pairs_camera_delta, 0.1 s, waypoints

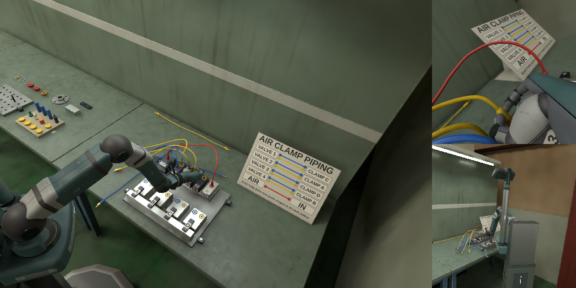R -105 124 1392, 11 -33 94, 97 23 -3, 1, tips 21 35 107, 19 57 108, 6 46 62. Base. Camera 1156, 9 -71 -70

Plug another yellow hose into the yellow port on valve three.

position x=+0 y=+2 z=+0 rotation rx=+0.1 ry=+0.5 rz=+0.5 grip=-1 thumb thumb_x=+0 thumb_y=+9 thumb_z=-4 index index_x=+2 index_y=-11 index_z=-7 middle middle_x=+0 middle_y=+0 middle_z=+0 | base forward=-1 left=+0 turn_left=+0.1
